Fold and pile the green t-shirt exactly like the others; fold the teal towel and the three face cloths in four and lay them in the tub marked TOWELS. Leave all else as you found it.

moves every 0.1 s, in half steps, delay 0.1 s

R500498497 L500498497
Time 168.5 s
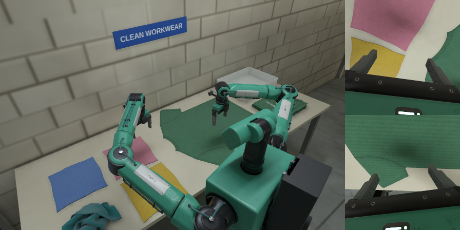C535 R559711529501600500569500572110e650670528 L442704501500600500570500572110e436663408

B500498500
B500494499
B500488498
B500482497
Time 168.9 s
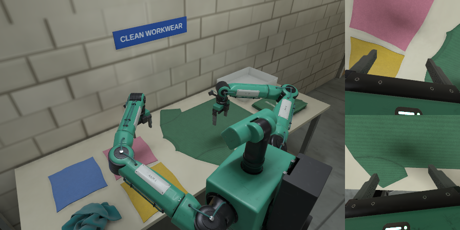C535 R560711530501600500569500572110e651670528 L443704502500600500570500572110e437663409

B501475496
B501469495
B500464494
B500458493
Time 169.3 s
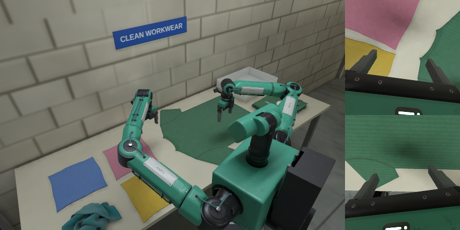C535 R570711538501600499570500571110e660670535 L453704513500600500571500571110e444663419

B501453492
B501449492
B501445491
B500440490
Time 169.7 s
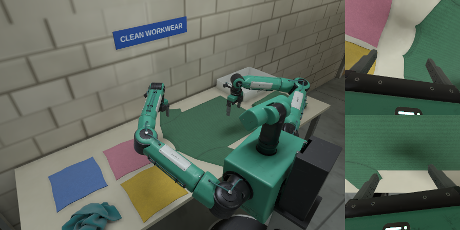C535 R591711556501600499572500569110e682670551 L473704533500600500573500569110e463663441

B500437490
B501434489
B501431488
B501429488
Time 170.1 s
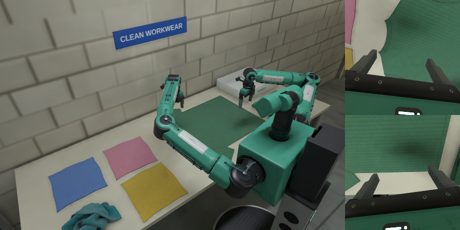C535 R613711573501600499574500567110e700670563 L494703554500600500575500567110e478663459

B501428489
B500426488
B500425488
B501425487
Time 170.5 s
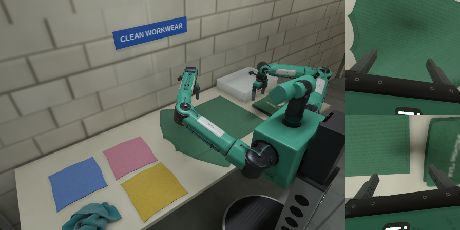C535 R641711594501600499577500564110e728670581 L522704579500600500577500564110e502663484

B501426488
B500427488
B500430488
B501431488
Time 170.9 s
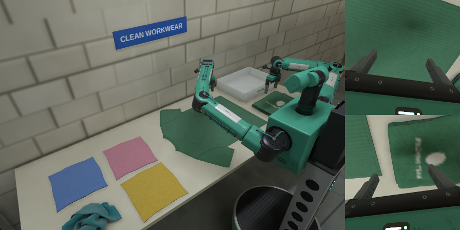C535 R671712614501600499579500561110e757670598 L551704604500600500579500561110e528663510

B501434489
B501437490
B501440490
B500444491
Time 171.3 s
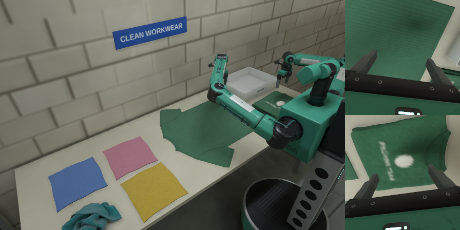C535 R698711631501600499581500559110e784670613 L577704624500600500581500559110e552663532

B500448492
B501453493
B501459493
B500464494
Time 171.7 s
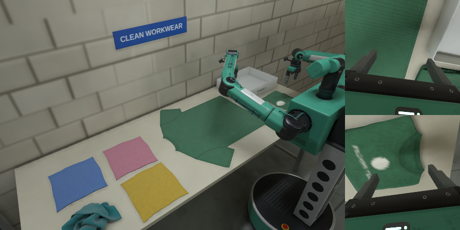C535 R719711644501600499582500557110e805670623 L598703640499600500582500557110e571663548

B500470495
B501476496
B501482497
B500488498
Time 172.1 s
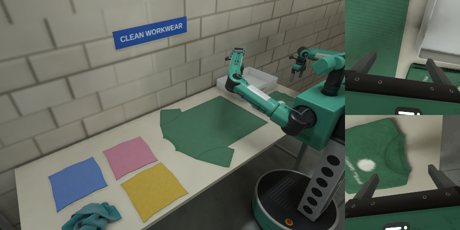C535 R731711650501600499583500556110e818670630 L610703648500600500583500555110e583663558

B500494499
hold
hold
hold
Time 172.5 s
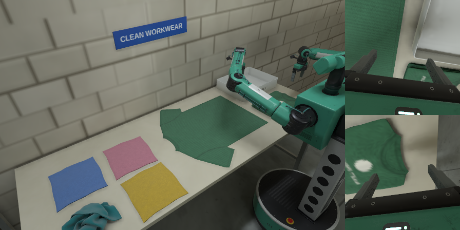C535 R732711652501600499583500556110e821670631 L612703650500600500583500555110e586663561

hold
R490500487501500502460 L496500478501500502460
R477500477504500502460 L488502456501500502460
R470498470504500502460 L481502443503500500460
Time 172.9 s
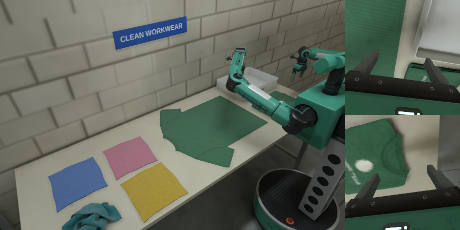C535 R731712650500600500583500556095e821670631 L612704647499600501583501555091e585663560

R470498470504500502460 L481504443503500500460
R470502470502500503474 L483506442
R468502469502500503500 L485506438501500502500
R465502464505500504500 L481506433e461500447
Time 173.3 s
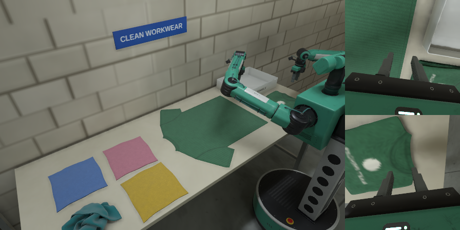C535 R724712644498600503583500555040e816666634 L608705634498600503583500555040e573664546

R462500461505500504500 L480504429503500500500
R461500459504498505500e470472513 L480504425
R459502461504498505500e465470514 L477506422501500502500
R458502459505500504500e459470516 L476508420501500502500
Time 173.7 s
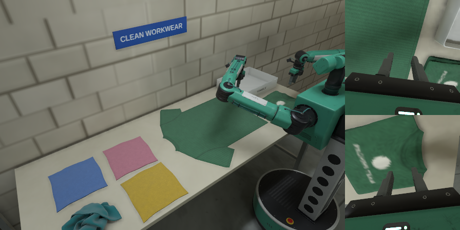C535 R717713637496600506583500556040e812662636 L604707620497600504583500555040e566664536

R456504456505500504500e453470518 L476508417503500500500
R454502454505500504500e451468518 L477508414503500500500
R454502454506500505500e445466517 L477506412502500503500
R452502454505500506500e442466517 L476508410
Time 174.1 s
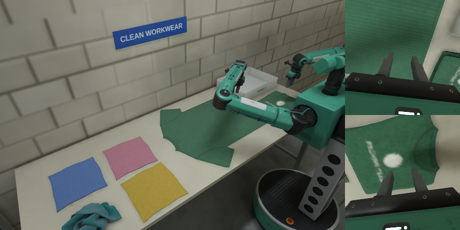C535 R707714628494599511583499555040e803656640 L598709603496600507583500555040e558666519

R450504452504500505500e434464516 L475508408501500502500
R452504451505500504500e430464514 L473510407503500500500
R451504450506498505500e427464511 L474508404504500502500
R450504448505498506500e422464507 L475508403
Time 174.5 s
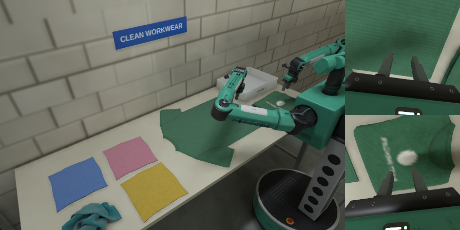C535 R697715619491598515583499555040e789647643 L592711583494599510583499555040e553670499

R450504448505500506500 L475510403502500503500
R449504451506500505500 L474510404
R448504449506500505500 L472510402501498502500
R450506448505500506500e410470491 L474510401502498503500
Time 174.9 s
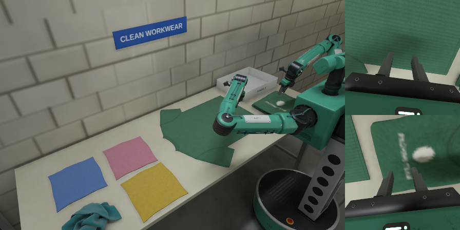C535 R685716609487597520583499556040e771639644 L586713562492599512583500555040e553675475

R451506450505500506500e411470486 L474510401502500503500
R451506450505500506500e411474483 L475510403504500502500
R454508450505498504500e408478480 L476512404
R454510450505498504500e410482476 L478512406501500502500
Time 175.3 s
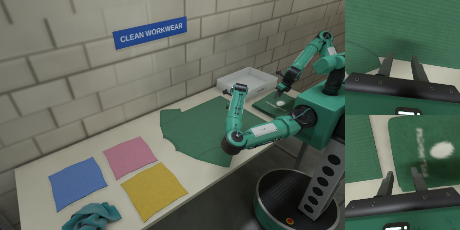C535 R674718598484596524583500555040e751632641 L580716541491598515583499556040e559683449

R453510453505500506500e415484472 L476512407502500503500
R453510453505500506500 L477512409502500503500
R456510453506500505500 L479512410502500503500
R458514456505500504500 L478514413502500503500e581544419
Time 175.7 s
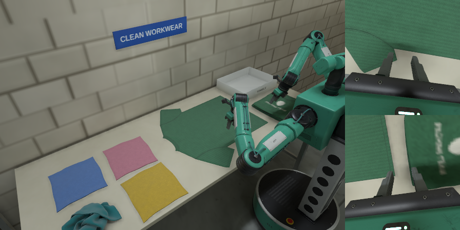C535 R663720588481594529583500556040e732629635 L574719521489598517583500555040e573692426

R460516458504500505500 L478514413502500503500e586546425
R461520459504500505500 L479516418e583540438
R465524461504500505500 L480518419501500502500e585538444
R467530465504500505500 L481522423504500502500e587536453
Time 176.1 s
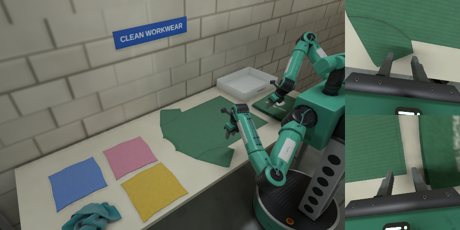C535 R654724580479592533583500555040e715628627 L569723503488597519583500555040e592701409

R474534470 L482524428e582532459
R480540478502498503500 L484528434501500502500e574526468
R488544484 L486534443501500502500e567522476
R495546491501500502500 L489542453e561516478
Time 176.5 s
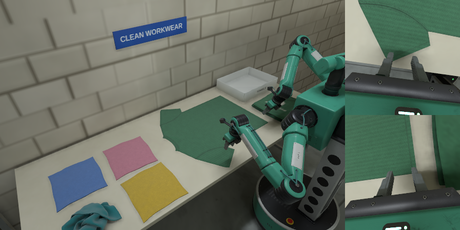C535 R648732574476591535583500556040e703631621 L565729488487597521583499555040e610709400

R499546496 L493550465501498502500e552516485
R500544497500500500500 L497552480e537516492
R502540499 L501552492500500503500
R503538500 L503552498
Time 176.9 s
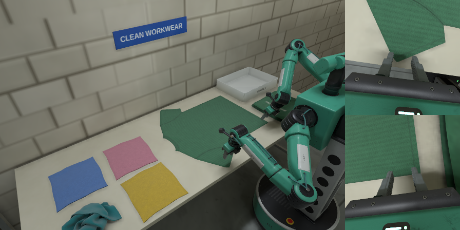C535 R647742573476591535583500556040e695636619 L563741482486597522583499556040e621712396

R503532500 L503544500
R502518499 L503526500
R502504499
hold
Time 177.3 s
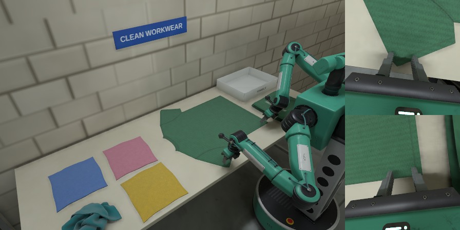C535 R647748573476591535583500556040e691640619 L563749482485597521583500555040e624712395

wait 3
R504498499
L503496500e498508501
hold
hold
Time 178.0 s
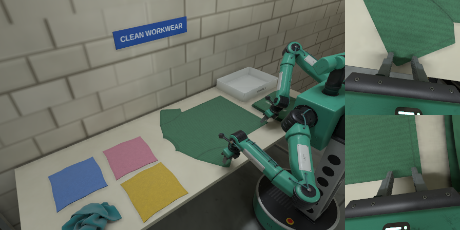C535 R648748573476591535583500556040e691640619 L563748482485597521583500556040e624713396

hold
R511512507 L500512503
R515526513 L499524506
R513526510 L499524506
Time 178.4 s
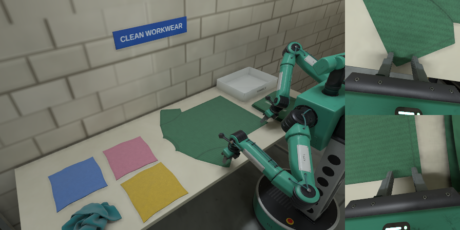C535 R648749574476591535583500556040e691641619 L563749482485597522583500556040e624713396

R508518504 L501516502
R504512499 L502510499
R503508498 L503506498
R502504499 L502504499
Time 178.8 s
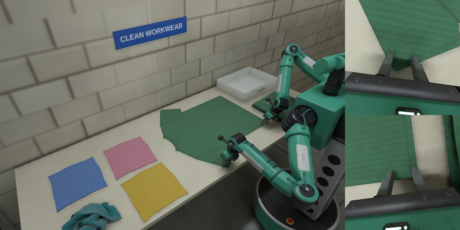C535 R650754575476591535583500556040e690644620 L562754483485597521583500556040e624713396

R503502500 L503502500e500508503
L503502500
R502500499
hold
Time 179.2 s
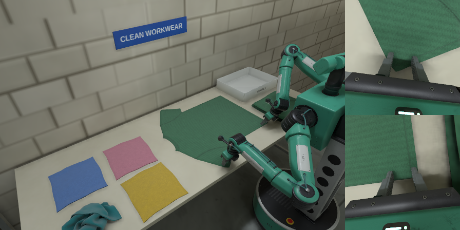C535 R650754575476591535583500556040e690644620 L562754483485597522583500556040e624714396

hold
R500500500500500500497 L503502500500500500497
R499502498500500500496 L504502502
R498502497 L507502502500500500497
R495500494498500501497 L508502504
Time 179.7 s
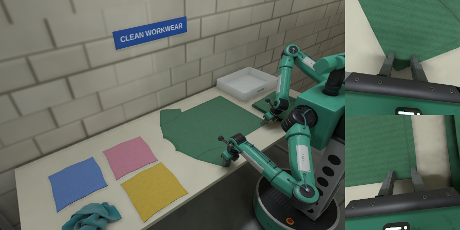C535 R649754575477591535583500556036e689644620 L562754483485596522583500556037e624714396

R495500494 L508502504500500500497
R495502494500500500497 L508502504
R494502495 L510502503500500500497
R495500496498500501497 L510502503
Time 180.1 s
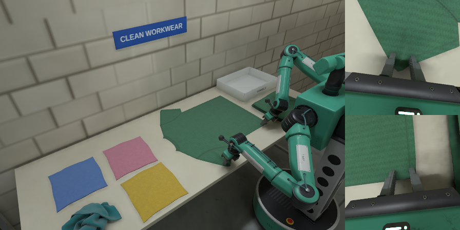C535 R648754574477591535583499556031e688645619 L564754484485596522583500556031e624714396

R496500498 L508502504500500500497
R498500497498500501497 L508502504
L504502502499500498497
R502500499501500502497 L503502500
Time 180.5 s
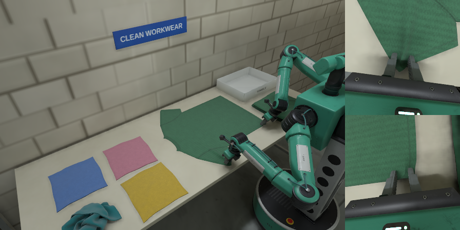C535 R647754574477591535583500556025e688645619 L565754485485596522583500556025e624714396

L502502499500500500497
R500500500500500500497
L502502499500500500497
R503502500500500500497
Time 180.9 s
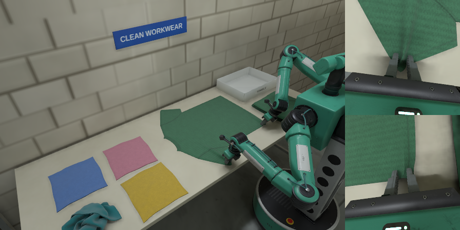C535 R647754573476591535583500556019e688645618 L565754485486597522583500555019e624713396

L503502500498500501497
R503500500500502500497
L502502499500500500497
R502502499498500501497
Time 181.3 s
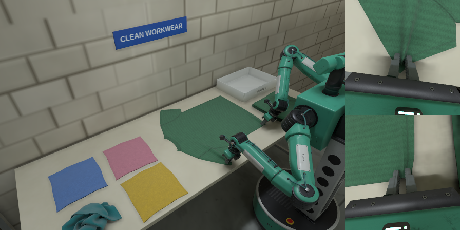C535 R647754573477591536583500556013e688645618 L565754485485597521583500555014e624713396

L502502499500500500497
R503500500500500500497
L502502499500500500497
R500502500500500500497
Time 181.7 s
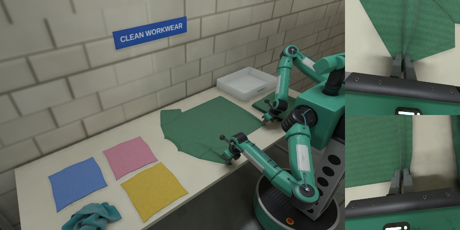C535 R647754573476591535583500556006e688645618 L565754485486597522583500555007e624713396

hold
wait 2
L503502500500500500504
R501500502499500498504 L501498502
R498490507495500496500e515492509 L493480513496500498500e466496509
